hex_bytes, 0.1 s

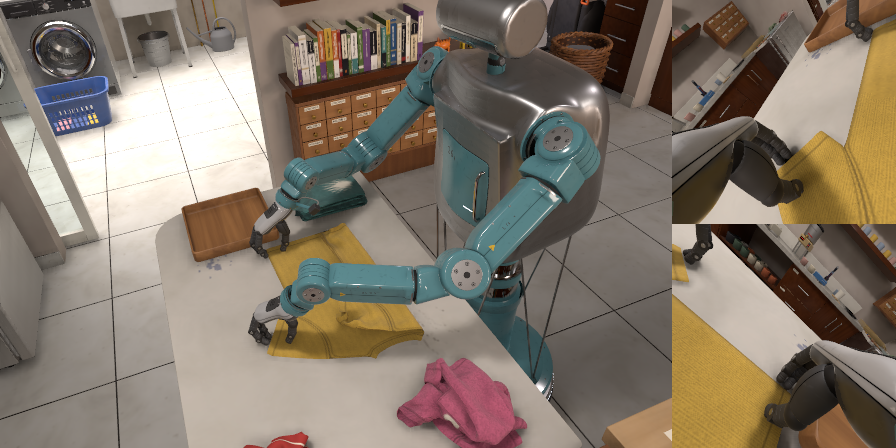R -227 884 1049, 0 100 0, -94 0 -35, 34, tips 15 23 124, 21 71 125, 4 71 125. L -190 884 751, 0 100 0, 99 0 -17, 33, tips 15 -23 124, 21 -72 126, 4 -71 125. Base. Camera 899, -4 61 79, 100 7 0

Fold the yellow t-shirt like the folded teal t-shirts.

800800800800800800AA97FF7E180F800800800800800800800800800800800800C1080D7AB7E380083A7ED8008217F3800800800
